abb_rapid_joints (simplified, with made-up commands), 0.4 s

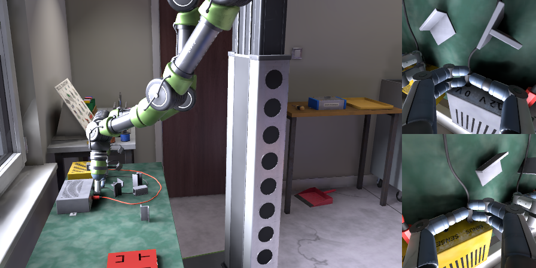R joints 20 -5 85 -15 -74 -100, 404 -310 19, 8 41 -91, 8 91 41, 2, tips 0 -10 126, 12 8 130, -12 11 131. L joints -49 29 39 -16 -75 -45, 429 -197 19, 0 -41 -91, 20 90 -40, 2, tips 0 9 126, 12 -9 130, -12 -12 131. Torso joints 617. Base. Camera 498 1211 610, -31 -91 -26, -95 32 0
T_ROB_R: MoveAbsJ [20.1,-5.2,84.5,-15.3,-73.8,-100.0], v10, fine, tool0;
T_ROB_R: g_MoveTo 2.0;
T_ROB_R: Set_thumb [0.0,-9.6,125.7];
T_ROB_R: Set_index [11.5,8.1,129.8];
T_ROB_R: Set_middle [-11.5,11.0,130.6];
T_ROB_L: MoveAbsJ [-49.3,28.7,38.6,-16.2,-74.7,-45.0], v10, fine, tool0;
T_ROB_L: g_MoveTo 2.2;
T_ROB_L: Set_thumb [0.0,9.1,125.8];
T_ROB_L: Set_index [11.5,-8.8,129.6];
T_ROB_L: Set_middle [-11.5,-11.6,131.0];
Set_torso [617.0];
Set_base [0.0,0.0,0.0];

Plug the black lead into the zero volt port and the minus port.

T_ROB_R: MoveAbsJ [19.7,-3.2,82.7,-15.4,-73.6,-99.7], v30, fine, tool0;
T_ROB_R: g_MoveTo 0.0;
T_ROB_R: Set_thumb [0.0,6.7,113.9];
T_ROB_R: Set_index [11.5,-6.3,120.6];
T_ROB_R: Set_middle [-11.5,-5.9,119.8];
T_ROB_L: MoveAbsJ [-48.6,29.9,36.8,-16.4,-73.4,-45.3], v20, fine, tool0;
T_ROB_L: g_MoveTo 0.0;
T_ROB_L: Set_thumb [0.0,-6.7,114.5];
T_ROB_L: Set_index [11.5,5.2,119.9];
T_ROB_L: Set_middle [-11.5,5.4,120.3];
Set_base [0.2,0.0,0.0];
